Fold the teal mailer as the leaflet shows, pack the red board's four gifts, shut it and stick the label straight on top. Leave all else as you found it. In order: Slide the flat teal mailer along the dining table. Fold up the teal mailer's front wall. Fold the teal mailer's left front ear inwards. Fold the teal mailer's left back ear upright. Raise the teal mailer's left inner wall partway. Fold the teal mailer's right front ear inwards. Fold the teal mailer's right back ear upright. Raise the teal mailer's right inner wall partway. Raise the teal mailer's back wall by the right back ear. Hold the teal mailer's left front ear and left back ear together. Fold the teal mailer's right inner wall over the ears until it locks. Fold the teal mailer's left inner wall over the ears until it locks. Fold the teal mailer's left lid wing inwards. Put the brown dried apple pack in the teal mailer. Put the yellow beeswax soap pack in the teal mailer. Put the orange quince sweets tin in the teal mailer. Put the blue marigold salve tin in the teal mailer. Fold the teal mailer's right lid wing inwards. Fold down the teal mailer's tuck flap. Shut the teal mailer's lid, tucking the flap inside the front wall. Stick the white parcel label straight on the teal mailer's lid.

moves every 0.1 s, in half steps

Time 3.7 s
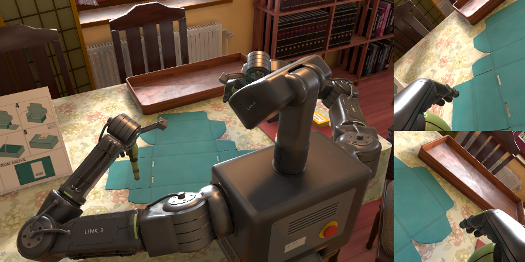C536 R526662507501600499459501591096t515488623i521606624m504606625r487607622l472604602e606644490 L443671448500600500542500409096t515512623i521394624m504394625r487393622l472396602e412656370

R502498499 L502498499
hold
R500498497497502503500
R497500497495504507500
R495504494492506509500
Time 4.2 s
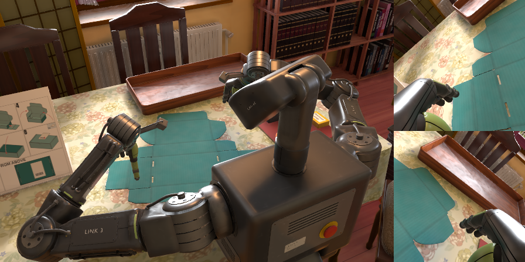C536 R525662506499600497460502592096t515488623i521606624m504606625r487607622l472604602e606645490 L443671448500600500542500409096t515512623i521394624m504394625r487393622l472396602e412656370

R492504491486508512500e507504499
R488504489482510516500e504502499
R486506491477514520500e509508498
R484506488473518524500e506512498
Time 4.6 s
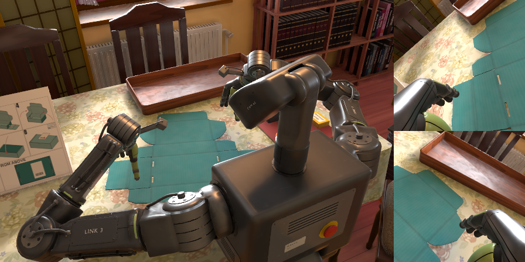C536 R522664504484597483469512594096t515488623i521606624m504606625r487607622l472604602e607646489 L443671448500600500542500409096t515512623i521394624m504394625r487393622l472396602e412655370

R481504487470522526500e506514498
R480502486466524528500e506514498
R478498484460526530500e510514496
R477496486454530532500e512518495
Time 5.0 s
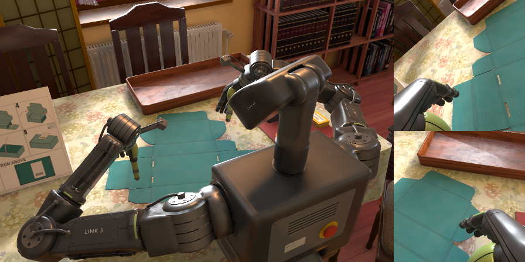C536 R516664500463586465480529594096t515488623i521606624m504606625r487607622l472604602e608649489 L443671448500600500542500409096t515512623i521394624m504394625r487393622l472396602e412656370

R475492487448534532500e512518495
R475488487443538532500e512516495
R475480490438540533500e509518495
R476474494431542534500e515524492
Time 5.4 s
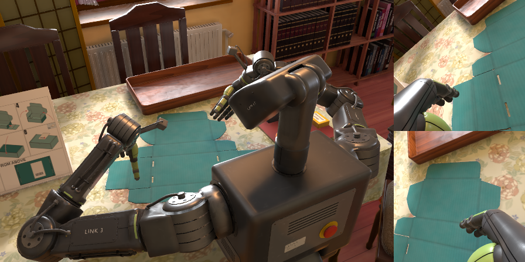C536 R508659497429549450495568573096t515488623i521606624m504606625r487607622l472604602e610653488 L443671448500600500542500409096t515512623i521394624m504394625r487393622l472396602e412656370

R479468497423544536500e516522491
R480458502414544536500e516520491
R483446505404542536500e516518491
R487434509397540540500e518518490
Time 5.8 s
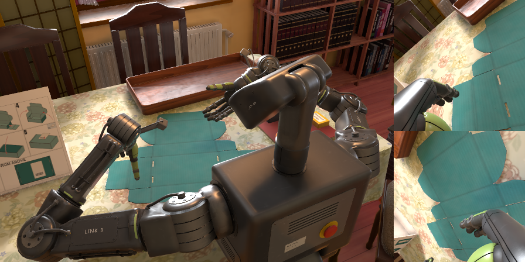C536 R503648499407494463487598517096t515488623i521606624m504606625r487607622l472604602e614657486 L443671448500600500542500409096t515512623i521394624m504394625r487393622l472396602e412655370

R492426512397534540500e522516489
R498420515401524542500e516512491
R503416519407518542500e515508492
R505418524414516541500e513504494
